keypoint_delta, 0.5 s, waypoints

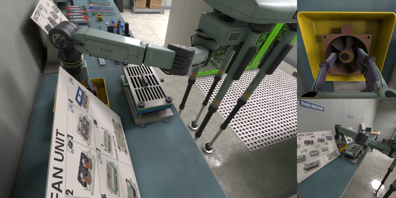R -230 464 468, 0 100 0, 95 0 31, 60. Base. Camera 513, 7 70 71, 100 -9 0

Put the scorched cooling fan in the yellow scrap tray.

R515415505 B500500500
